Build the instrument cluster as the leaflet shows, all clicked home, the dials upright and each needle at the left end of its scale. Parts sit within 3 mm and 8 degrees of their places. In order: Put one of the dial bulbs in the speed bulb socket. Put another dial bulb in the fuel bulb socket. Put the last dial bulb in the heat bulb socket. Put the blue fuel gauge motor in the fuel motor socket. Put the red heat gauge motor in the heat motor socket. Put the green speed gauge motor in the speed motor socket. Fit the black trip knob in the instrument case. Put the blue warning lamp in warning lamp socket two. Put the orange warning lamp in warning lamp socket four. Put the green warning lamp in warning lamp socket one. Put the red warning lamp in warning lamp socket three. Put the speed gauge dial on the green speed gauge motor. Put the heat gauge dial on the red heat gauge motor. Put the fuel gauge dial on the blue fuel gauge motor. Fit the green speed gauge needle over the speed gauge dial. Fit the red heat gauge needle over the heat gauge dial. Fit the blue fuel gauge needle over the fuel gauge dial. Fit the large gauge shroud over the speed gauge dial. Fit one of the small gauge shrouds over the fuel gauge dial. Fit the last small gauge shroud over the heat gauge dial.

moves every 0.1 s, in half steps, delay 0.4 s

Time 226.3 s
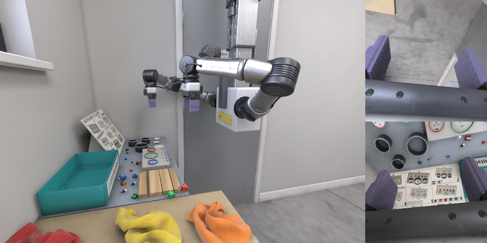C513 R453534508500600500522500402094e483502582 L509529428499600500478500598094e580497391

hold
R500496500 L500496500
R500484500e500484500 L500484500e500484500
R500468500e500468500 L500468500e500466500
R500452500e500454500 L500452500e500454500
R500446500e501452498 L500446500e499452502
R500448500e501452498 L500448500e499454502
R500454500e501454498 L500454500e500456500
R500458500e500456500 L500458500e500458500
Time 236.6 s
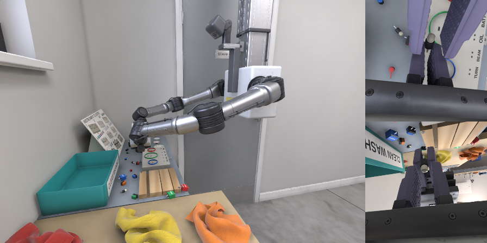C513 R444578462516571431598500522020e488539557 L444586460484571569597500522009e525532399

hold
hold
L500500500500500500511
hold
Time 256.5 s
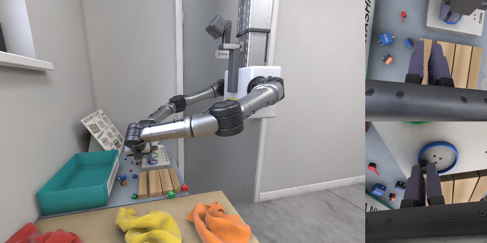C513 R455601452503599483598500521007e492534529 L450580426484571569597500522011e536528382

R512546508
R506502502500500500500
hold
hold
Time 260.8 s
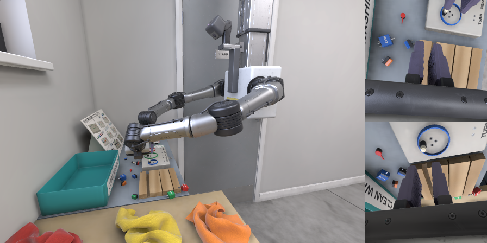C513 R455589455503599483598501519019e490529534 L449580428485571569598500521011e535528383

B500500469
hold
hold
hold
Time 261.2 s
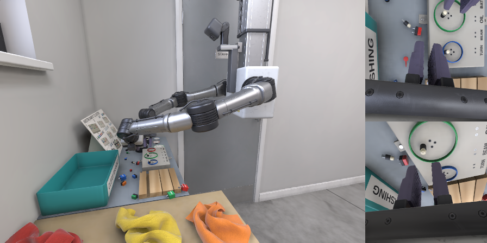C513 R448589481500599483600501502019e496529553 L438580456497571570600500504011e515528396

hold
hold
hold
hold
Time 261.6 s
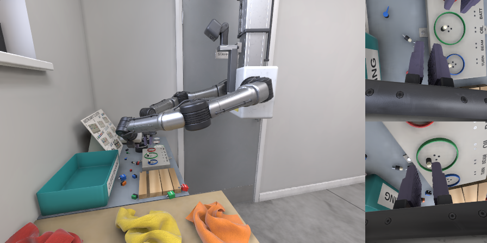C513 R448589483500599483600501500019e497529555 L437580458499571570600500502011e512528398

R498484504502500500500 L498506502494492496509
R495464510504500500500 L493512507487482489500
R489430517508500501500 L489522515474466478500
R484406525510500499500 L482532521462450471500
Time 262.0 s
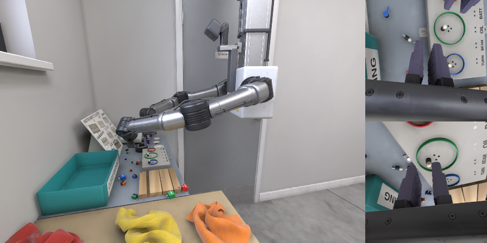C513 R448589484500599483600501500019e497529555 L437580459499571570600500502011e512528398

R482384529512498499500 L480540522456434470500e464458551
R482380531514498499500 L478542524454426472500e465452565
R484380529514500499500 L478542522456422478500
R486392527512500499500e499430492 L478540522457422487500
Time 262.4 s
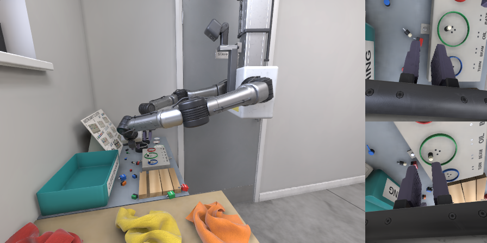C513 R446576487499599488600501500019e496521557 L435584461495582557596488525020e509525402

R488418521510500499500 L482538519464430493500
R493448513 L487536515474444498500
R498476506502500500500 L494528506484466501500
R500492502502500500500 L500520504492486499500
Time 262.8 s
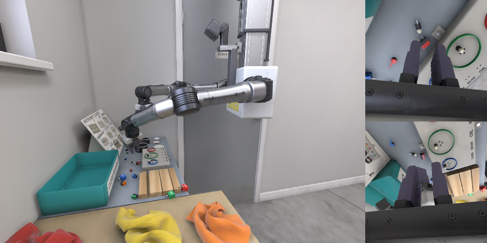C513 R443553493500600497600500501019e495507557 L431593466488596524567490573020e502517417

R500500500 L500510502498496500500
hold
hold
hold
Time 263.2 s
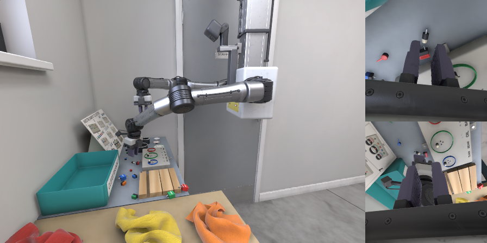C513 R442545495500600500600500501019e496503556 L429599468484598508546500589020e499517426

L492506505
L479514510500502500500
L469526518500504500500
L466536519500504500500
L477538514
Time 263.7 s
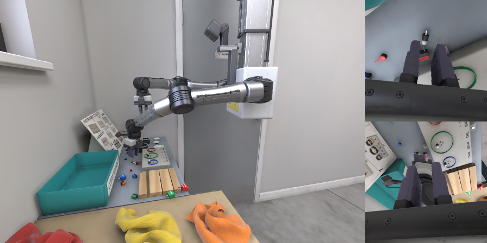C513 R442546495500600500600500501019e496502556 L428600468484598508545500589020e499518428

L487536507500502500500
L494524502
L498516502500500500480
hold
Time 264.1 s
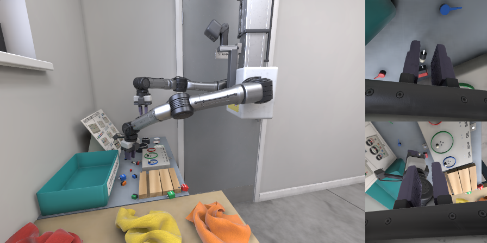C513 R442546495500600500600500501019e496503556 L423605471485599508547500588020e499526436

L500502500
hold
hold
hold
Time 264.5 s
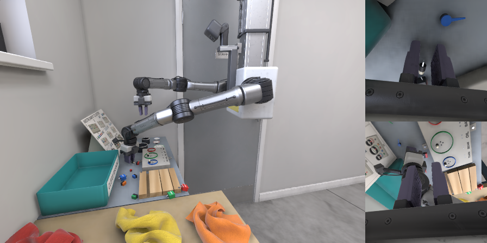C513 R442546495500600500600500501019e496503556 L422610472485599508547500588019e500532443

hold
hold
L500490500e498486498
L500480500502498500500
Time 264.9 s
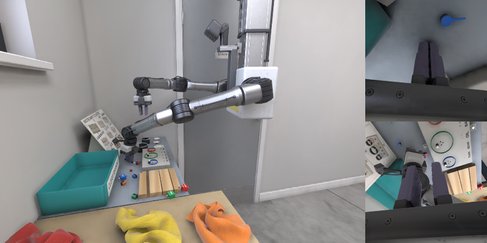C513 R442546495500600500600500501019e496503556 L422610472485599508547500588001e500532443

L500466500506490498500
L504460500512476495500
L508460501523452490500
L510470501533430483500
L512478501540416473500e503490462
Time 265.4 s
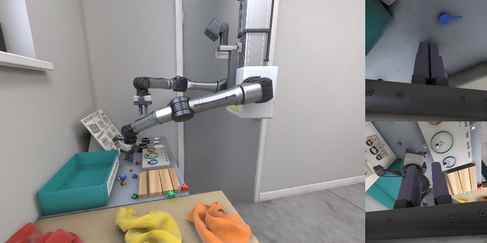C513 R442545495500600500600500501019e496502556 L422607472485598509546499589001e499530442

L514478503543410467500
L512478505541410463500
L512480503542412457500
L514480503540414451500
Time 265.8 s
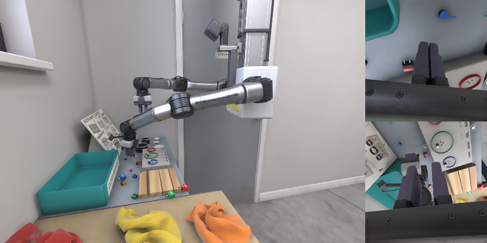C513 R442546495500600500600500501019e496502556 L423600472488597522509479597001e499525434

R498502500498500500500 L514478503538418447500
R492514495488500501500 L514478503537420441500e506506474
R483534489472500500500 L512478503535424439500e510512475
R470566478444498500500 L511476507531436442500e510520477
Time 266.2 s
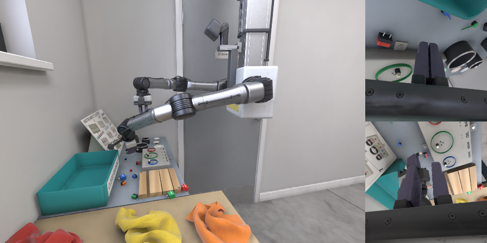C513 R442546495500600500600500501019e496502556 L426595473493588547437460566001e501526424

R458590471422498500500 L511476509524448450500e508522481
R454600468414500499500 L507480513515468465500
R457592466420500500500 L503484510507484483500
R467574465444500502500 L500492506
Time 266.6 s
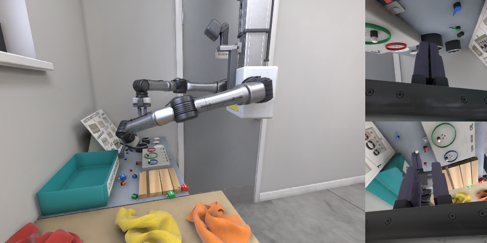C513 R439550493500599487600500501019e495505558 L428591473497577563404480520001e502527420

R483554467468502501500
R492532473486502501500 L500500500
R497520486
R498506494
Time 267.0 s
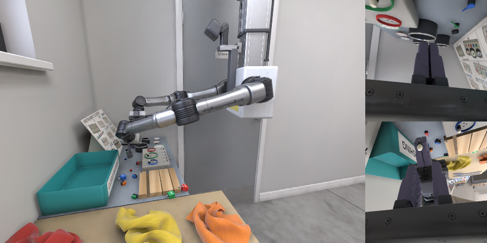C513 R431569486502577436600499502019e497528562 L429587476499571571400500499001e503529418

R500502498
hold
hold
R500508496
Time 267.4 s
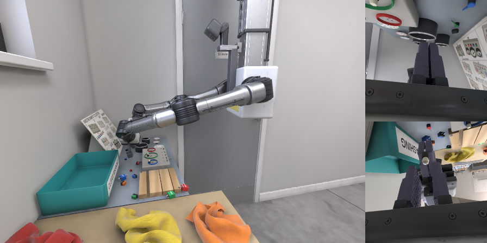C513 R429575482501571429600500502019e499535556 L429587476499571571400500499001e503529418

R503516490
R503518486
R503514486500500500481
hold
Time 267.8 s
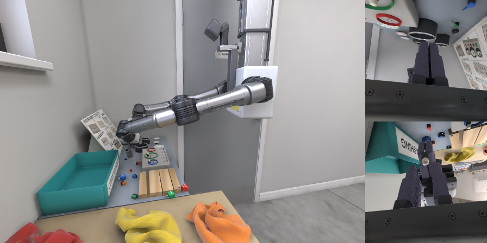C513 R429576481501571429600500501019e499535555 L429587476499571571400499499001e503529418

hold
hold
hold
R500500498
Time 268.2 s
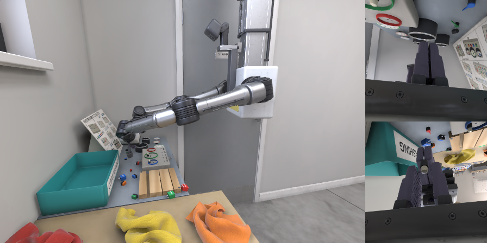C513 R430578479501571429600500501019e500536552 L429587476499571570400499499001e503529418

hold
hold
hold
L500500500500500500510
